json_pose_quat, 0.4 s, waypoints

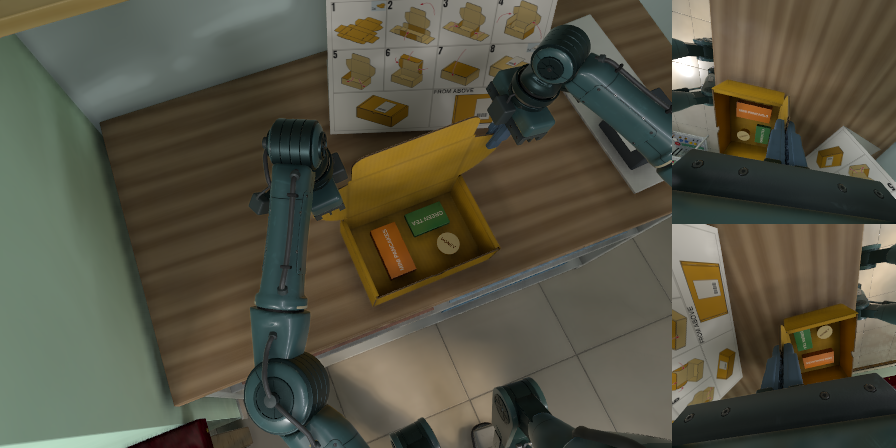R 614 -115 1008, -2 18 -98, -100 1 2, 2. L 606 192 1016, -1 -17 -99, 100 3 -2, 2. Base. Camera 305 291 1793, 31 -12 -94, -35 -94 0
{"right": {"position": [0.614, -0.115, 1.008], "rotation": [0.059, -0.702, 0.707, 0.071], "gripper": 0.002}, "left": {"position": [0.606, 0.192, 1.016], "rotation": [0.055, 0.695, 0.714, -0.065], "gripper": 0.002}, "base": [0.000, 0.000, 0.000]}

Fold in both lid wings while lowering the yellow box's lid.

{"right": {"position": [0.601, -0.112, 1.008], "rotation": [0.064, -0.578, 0.812, 0.058], "gripper": 0.000}, "left": {"position": [0.595, 0.189, 1.010], "rotation": [0.064, 0.568, 0.819, -0.049], "gripper": 0.000}, "base": [0.000, 0.000, -0.001]}
